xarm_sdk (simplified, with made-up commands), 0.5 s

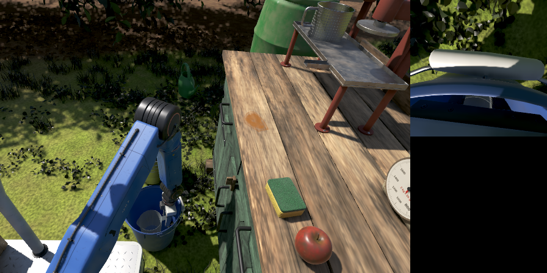R 500 463 120, -10 -2 -99, 27 -96 0, 50. Camera 572 -263 1392, 8 74 -67, 100 -3 9
arm.set_servo_cartesian([500.3, 463.2, 120.2, -179.8, 6.0, 15.9])
arm.set_gripper_position(331)

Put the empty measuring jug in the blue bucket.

arm.set_servo_cartesian([501.5, 463.0, 204.4, -179.8, 0.7, 15.9])
arm.set_gripper_position(597)
